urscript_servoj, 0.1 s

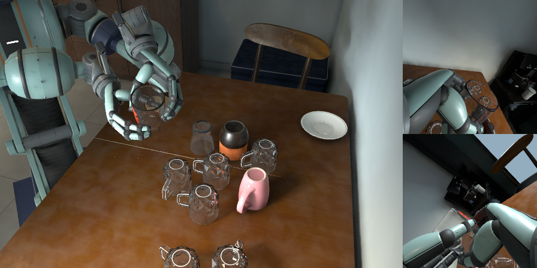R joints 100 -10 -98 75 -156 73 9, 658 234 270, 68 72 -13, 68 -69 -23, 53, tips 15 14 124, 21 82 125, 4 81 125, -12 76 122. L joints 63 30 -21 103 33 -99 92, 666 233 293, 50 -57 -65, -68 -72 11, 58, tips 16 -8 124, 21 -80 125, 4 -81 125, -13 -79 122. Torso joints 245. Camera 1248 49 731, -68 36 -65, 47 88 -1
servoj([1.7481, -0.1691, -1.7060, 1.3126, -2.7208, 1.2783, 0.1622]) # right
rq_move(114) # right
set_thumb([0.015, 0.014, 0.124]) # right
set_index([0.021, 0.082, 0.125]) # right
set_middle([0.004, 0.081, 0.125]) # right
set_ring([-0.012, 0.076, 0.122]) # right
servoj([1.1013, 0.5231, -0.3601, 1.8022, 0.5681, -1.7199, 1.6032]) # left
rq_move(102) # left
set_thumb([0.016, -0.008, 0.124]) # left
set_index([0.021, -0.080, 0.125]) # left
set_middle([0.004, -0.081, 0.125]) # left
set_ring([-0.013, -0.079, 0.122]) # left
set_torso([0.245])

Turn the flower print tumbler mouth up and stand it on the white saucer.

servoj([1.7485, -0.1670, -1.7059, 1.3159, -2.7211, 1.2804, 0.1633]) # right
rq_move(130) # right
set_thumb([0.015, 0.013, 0.124]) # right
set_index([0.021, 0.083, 0.125]) # right
set_middle([0.004, 0.082, 0.125]) # right
rq_move(144) # left
set_thumb([0.018, -0.050, 0.115]) # left
set_index([0.020, -0.056, 0.120]) # left
set_middle([0.004, -0.065, 0.121]) # left
set_ring([-0.013, -0.073, 0.121]) # left
